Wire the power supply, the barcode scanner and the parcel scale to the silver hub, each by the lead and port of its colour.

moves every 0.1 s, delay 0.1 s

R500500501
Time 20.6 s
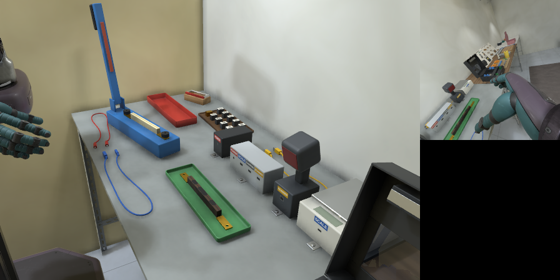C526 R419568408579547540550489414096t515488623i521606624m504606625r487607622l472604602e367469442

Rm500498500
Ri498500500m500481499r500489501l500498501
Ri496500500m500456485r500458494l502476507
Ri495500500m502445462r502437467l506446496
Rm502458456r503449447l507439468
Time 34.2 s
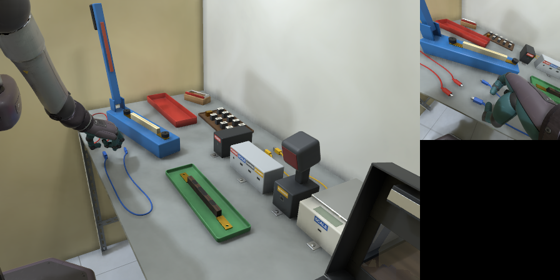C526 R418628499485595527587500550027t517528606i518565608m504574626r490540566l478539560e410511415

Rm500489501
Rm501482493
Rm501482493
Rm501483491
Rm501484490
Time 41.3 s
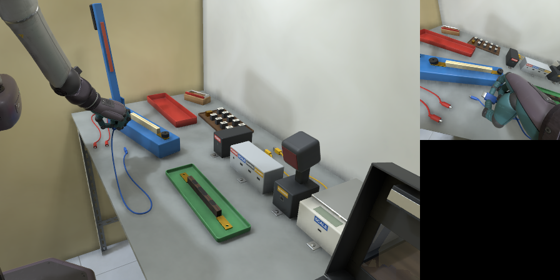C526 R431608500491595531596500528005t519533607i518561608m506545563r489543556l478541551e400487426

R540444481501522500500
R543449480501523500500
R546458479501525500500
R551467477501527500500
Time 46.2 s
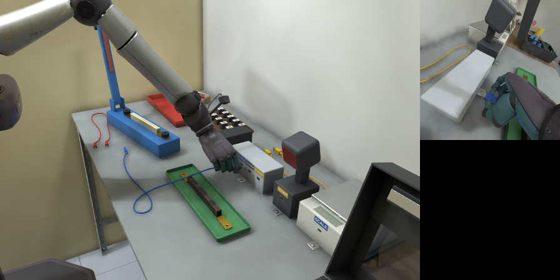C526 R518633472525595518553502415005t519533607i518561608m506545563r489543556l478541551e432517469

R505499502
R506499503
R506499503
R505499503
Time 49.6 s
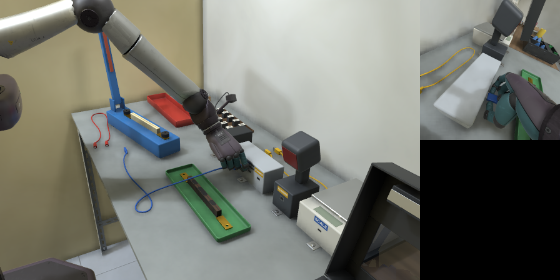C526 R523633475525595518553502415012t515529607i518566610m506545563r489543556l478541551e433521469

Rt501500499i500501499m500499504r500498502l500499502
R496499498500501500500t502500500i500500499m500500506r500498506l501498505
R491500494500503499500i500499499m500500506r500500505l500499504
R486501491499505499500i500499499m500500506r500500503
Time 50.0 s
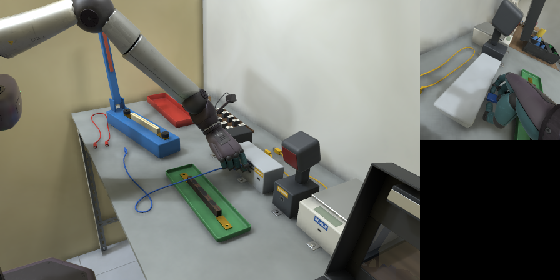C526 R523633475525595518553502415012t516529606i518567609m506544568r490541560l478540554e433520469

R483501489499505498500i500499499m500499505r500500502l500500502
R485501490499505498500t501500500m500499504
Rr500500502
Rr500500502l501500502
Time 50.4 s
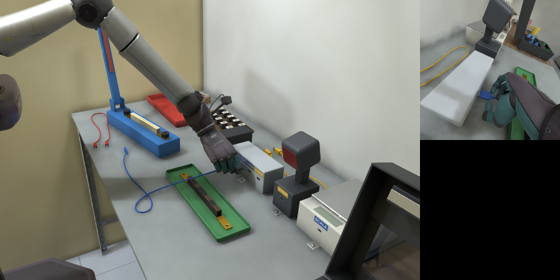C526 R518633471528595516548500412011t517529606i518566608m506543573r490541562l478540557e432518471

Rr500500502
Rr500500502
Rr500500502l500500501
hold
Rt500505500i500495500r500499501
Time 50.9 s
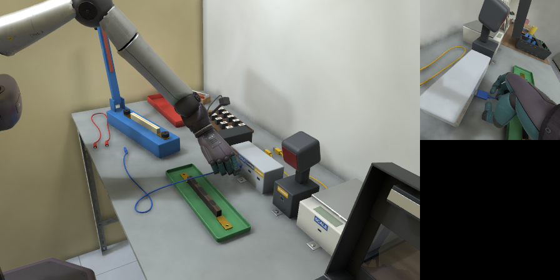C526 R518633471529595515547500412011t517529606i518566608m506543574r490541566l478539559e432518471

R498500500
Ri500495500
Ri501495500
R499499501i501495500
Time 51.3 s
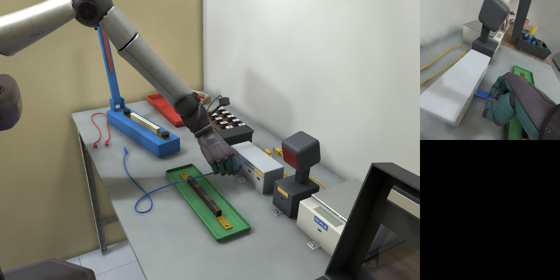C526 R517633471529595515547500412003t517534607i518561608m506543574r490540566l478539559e432518471

R498499503t500501500i501495500
R499499505t500502500i500495500
R501499506t500503500i500499500
R503499505t500503500
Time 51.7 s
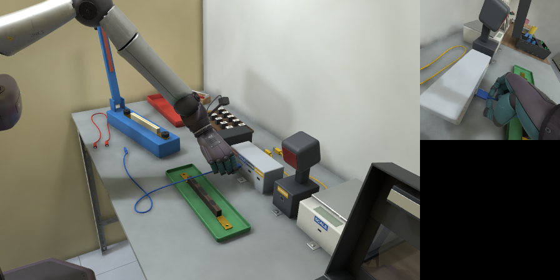C526 R517633472529595515547500412000t517536607i518557609m506543574r490540566l478539559e432518472

R505499506t500503500i500501499
R507498507t501503500
R508497508t501504500
R509496509
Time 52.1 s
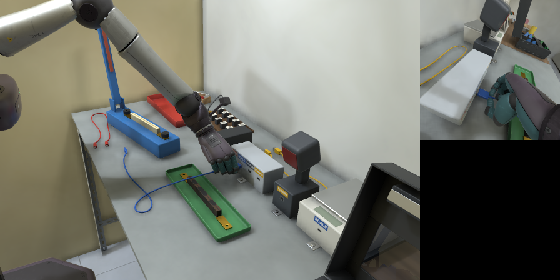C526 R518634472529595515547500412000t516539606i518559608m506543574r490540566l478539559e432519472

R509497510t502504500
R509497510i500499500
Rt502504500i500499500
R508498508t502504500i500499500
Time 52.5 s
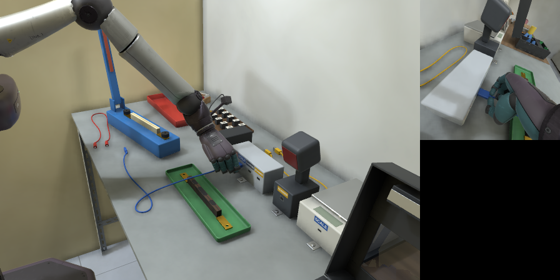C526 R518633473528595514546500411000t516542607i518560608m506543574r490540566l478539559e433520472

R504499504t502504500i500499500
R501500500t502505500i500499500
R498500498501498500500t502503497i501496498l501500500
R497501497t503508494i502491496m500500497r500500497l501500498
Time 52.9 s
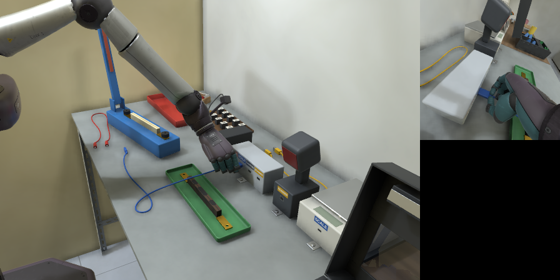C526 R518633473529595515547500412000t516544607i518561608m506543574r490540566l478539559e432519472

R497501498t503509493i502489495
R499499500t502505497i501493498m500500497r500500497l501500497
R503497503t501504498i500496499m500500497r500500497
R505496505i501495498m500500497r500501498l500501498
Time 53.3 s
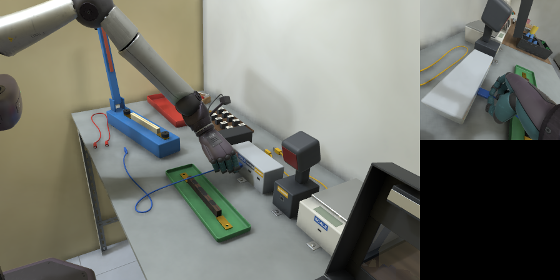C526 R518633473528595516547500412000t516543607i518559608m506544570r490540562l479540556e432518471

Ri501496498
R503497503
R501498501m500500501l500500501
R499499499
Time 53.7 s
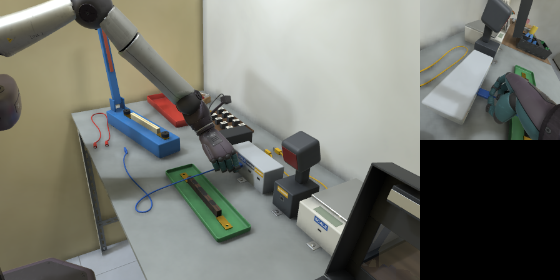C526 R518633473528595516547501412000t516544607i518559608m506543568r490541561l478541555e432519471

hold
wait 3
Rt501501499i500497499m500500501r500500501l501499501
Rt501493501i500501500m500500502r500500502l501499502
Rt501488501i499503500m500499504r500501503l501499503
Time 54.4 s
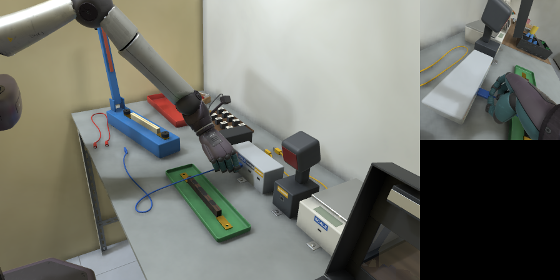C526 R518633473528595516547501412000t516543607i518559608m506543570r490541562l479540556e432518471

Rt501488501i499504500r500500502
Rt501489501i499504500m500500502r500500502l500500502
R499499500t501496499m500501502l500500501
Rt500500499i500502500r500500501
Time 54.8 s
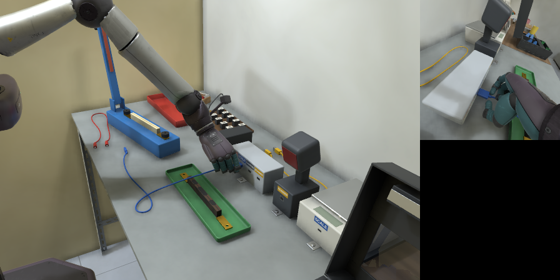C526 R519633473528595516548501412009t517529608i518563608m506543573r490541565l479539559e432518471

Ri500499500m500501502
R499498499i500499500
R499496499
R498491499
R497485499
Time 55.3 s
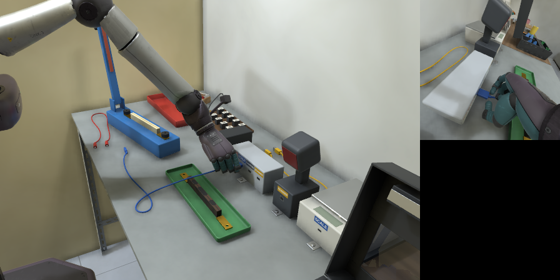C526 R518632473528595516548500412008t517531607i518564608m506544575r490541566l479539560e432517471

R492475499500499500500
R486468499500497500500m500500499
R475463503500492500500
R464462507500487500500
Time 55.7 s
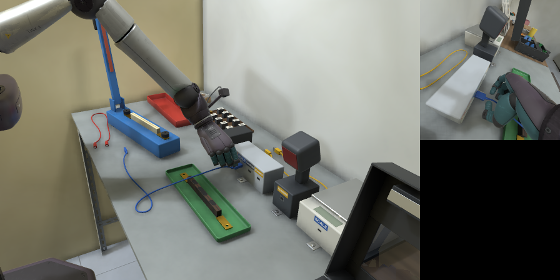C526 R516624473528595516549500413008t517531607i518563608m506544574r490541566l479539560e428508470

R452465514500481500500
R444469520500477500500
R438475525500473500500
R435480527500471501500
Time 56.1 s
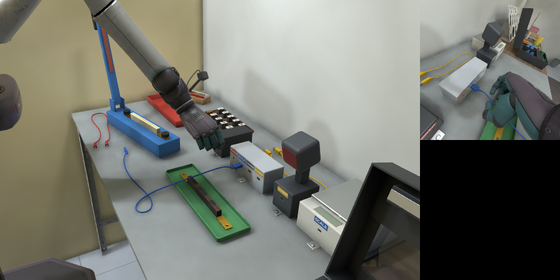C526 R501613478525594522567500425008t517531607i518563608m506544574r490541566l479539560e418491470

R433486528500470501500
R432490528500469501500
R433496528500469501500
R435500528500469500500e487493460
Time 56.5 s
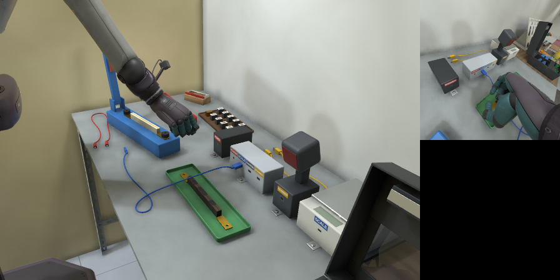C526 R478608487515595528588500452008t517531607i518563608m506544574r490541566l479539560e409481462

R439507528500471500500e496502462
R443513526500473500500
R447521524500475500500
R451527522500477500500
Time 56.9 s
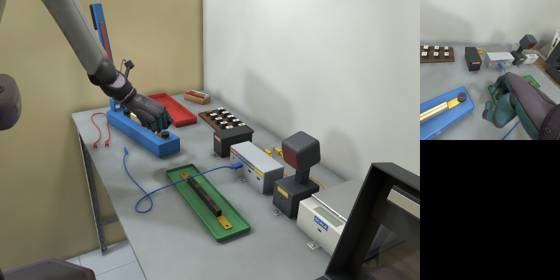C526 R458611496505595530599500483008t517531607i518563608m506544574r490541566l479539560e409483451

R453531521501479500500
R455532520501480500500
R459531518501481500500
R463528516500483500500
